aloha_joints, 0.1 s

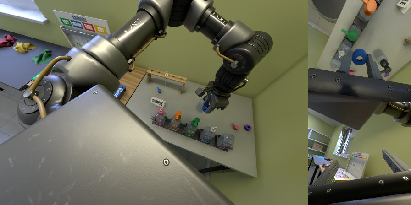R joints -20 3 -49 112 -37 18 -41, 155 172 263, 14 85 50, 78 -41 47, 110. L joints 106 7 -110 104 -69 11 138, 474 58 245, 0 0 -100, 75 66 0, 34. Torso joints 804. Base. Head 43 56. Camera 102 48 707, 40 38 -83, 68 -73 0
[1.852, 0.127, -1.912, 1.820, -1.213, 0.200, 2.400, 0.31, -0.350, 0.047, -0.858, 1.949, -0.640, 0.306, -0.715, 1.00, 0.804, 0.000, 0.000, 0.000, 0.749, 0.984]

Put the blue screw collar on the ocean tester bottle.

[1.827, -0.019, -1.900, 1.708, -1.204, 0.208, 2.696, 0.27, -0.349, 0.046, -0.857, 1.947, -0.640, 0.305, -0.715, 1.00, 0.804, 0.000, 0.000, 0.000, 0.748, 0.984]
